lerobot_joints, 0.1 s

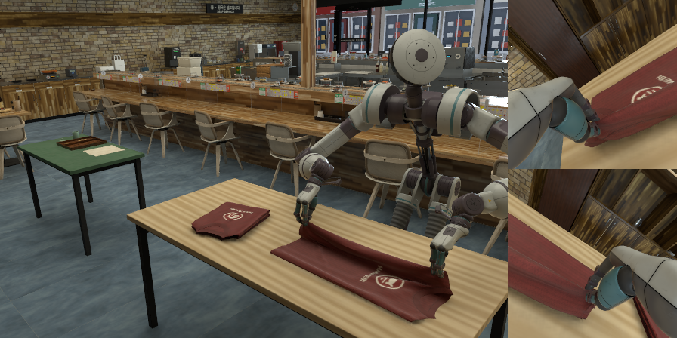R joints 45 47 -37 124 15 -74 51, 656 -206 104, 16 1 -99, 99 0 16, 0, tips 23 50 153, 31 67 155, 4 58 153. L joints 43 70 -36 117 30 -49 52, 670 393 102, 16 0 -99, -99 0 -16, 0, tips 22 -44 154, 31 -63 155, 6 -65 154. Torso joints 451. Base. Camera 2020 898 909, -66 -69 -30, -71 70 -4
{"right_j1.pos": 45.5, "right_j2.pos": 47.0, "right_j3.pos": -36.9, "right_j4.pos": 124.5, "right_j5.pos": 15.3, "right_j6.pos": -73.6, "right_j7.pos": 51.4, "right_grip.pos": 0, "right_thumb_x.pos": 22.6, "right_thumb_y.pos": 49.6, "right_thumb_z.pos": 153.2, "right_index_x.pos": 31.1, "right_index_y.pos": 67.0, "right_index_z.pos": 155.4, "right_middle_x.pos": 3.9, "right_middle_y.pos": 58.4, "right_middle_z.pos": 152.9, "left_j1.pos": 43.3, "left_j2.pos": 69.8, "left_j3.pos": -35.9, "left_j4.pos": 116.6, "left_j5.pos": 30.2, "left_j6.pos": -49.4, "left_j7.pos": 51.8, "left_grip.pos": 0, "left_thumb_x.pos": 22.0, "left_thumb_y.pos": -44.5, "left_thumb_z.pos": 154.4, "left_index_x.pos": 30.5, "left_index_y.pos": -63.5, "left_index_z.pos": 155.2, "left_middle_x.pos": 6.1, "left_middle_y.pos": -64.6, "left_middle_z.pos": 154.2, "t1.pos": 450.5, "forward.pos": 0.0, "left.pos": 0.0, "turn_left.pos": 0.0}

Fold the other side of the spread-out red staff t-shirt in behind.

{"right_j1.pos": 49.8, "right_j2.pos": 45.5, "right_j3.pos": -37.0, "right_j4.pos": 121.8, "right_j5.pos": 19.8, "right_j6.pos": -77.0, "right_j7.pos": 49.3, "right_grip.pos": 0, "right_thumb_x.pos": 26.6, "right_thumb_y.pos": 85.5, "right_thumb_z.pos": 135.9, "right_index_x.pos": 28.7, "right_index_y.pos": 40.5, "right_index_z.pos": 142.3, "right_middle_x.pos": 6.6, "right_middle_y.pos": 49.4, "right_middle_z.pos": 147.6, "left_j1.pos": 48.4, "left_j2.pos": 68.2, "left_j3.pos": -37.0, "left_j4.pos": 114.3, "left_j5.pos": 36.6, "left_j6.pos": -53.2, "left_j7.pos": 46.1, "left_grip.pos": 0, "left_thumb_x.pos": 26.4, "left_thumb_y.pos": -86.1, "left_thumb_z.pos": 135.4, "left_index_x.pos": 27.7, "left_index_y.pos": -35.8, "left_index_z.pos": 142.3, "left_middle_x.pos": 6.8, "left_middle_y.pos": -53.6, "left_middle_z.pos": 148.4, "t1.pos": 450.4, "forward.pos": 0.1, "left.pos": 0.0, "turn_left.pos": 0.0}
